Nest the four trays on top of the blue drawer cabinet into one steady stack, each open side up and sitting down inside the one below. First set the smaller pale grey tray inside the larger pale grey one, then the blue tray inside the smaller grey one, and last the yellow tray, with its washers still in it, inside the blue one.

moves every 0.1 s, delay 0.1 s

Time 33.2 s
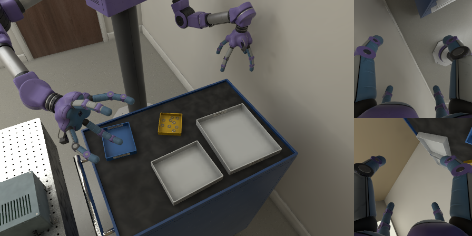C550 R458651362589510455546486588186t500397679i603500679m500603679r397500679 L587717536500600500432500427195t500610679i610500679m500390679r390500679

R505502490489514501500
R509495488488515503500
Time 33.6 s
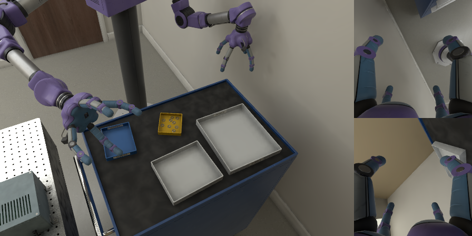C550 R461649355576505435565504576186t500397679i603500679m500603679r397500679 L587717536500600500432500427195t500610679i610500679m500390679r390500679

R512492490495509503500
R511494492497507503500
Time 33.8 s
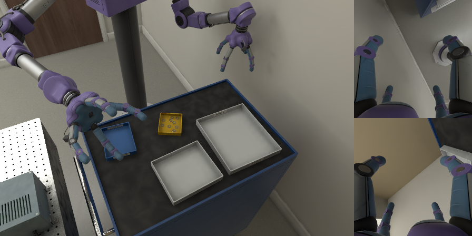C550 R462647354573505432568507573186t500397679i603500679m500603679r397500679 L587717536500600500432500427195t500610679i610500679m500390679r390500679

R511495492497506504500
R511495490496507504500
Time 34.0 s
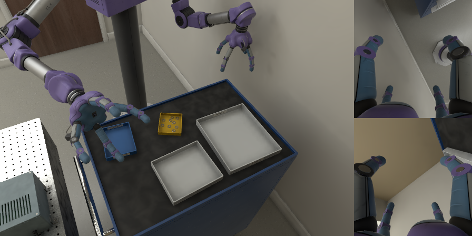C550 R465646351569506428572512569186t500397679i603500679m500603679r397500679 L587717536500600500432500427195t500610679i610500679m500390679r390500679

R516495487496510507500
R524495484497512512500
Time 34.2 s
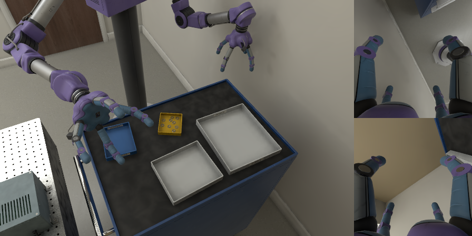C550 R468645348563508422576519563186t500397679i603500679m500603679r397500679 L587717536501600500431500427195t500610679i610500679m500390679r390500679

R532498484499511516500
R538503486502509518500
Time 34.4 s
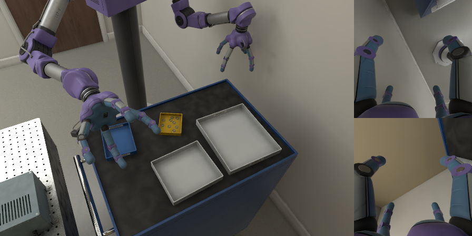C550 R475646345556516418577528558186t500397679i603500679m500603679r397500679 L587717536501600500432500427195t500610679i610500679m500390679r390500679

R544508488503506520500
R551513492504502522500
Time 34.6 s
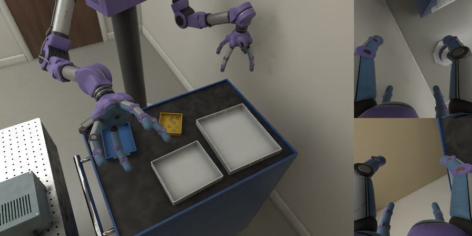C550 R482647343551523417575536556186t500397679i603500679m500603679r397500679 L587717536501600500431500427195t500610679i610500679m500390679r390500679

R556519496505499523500
R558524501505497523500
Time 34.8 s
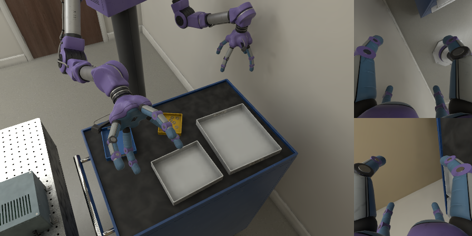C550 R497653341546538420564548560186t500397679i603500679m500603679r397500679 L587717536501600500431500427195t500610679i610500679m500390679r390500679

R554526504504496520500
R546524506503495517500
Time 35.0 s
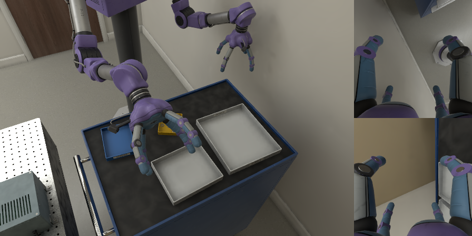C550 R509659343543546423554555563186t500397679i603500679m500603679r397500679 L587717536501600500432500427195t500610679i610500679m500390679r390500679

R536520506502496513500
R526514506501497509500
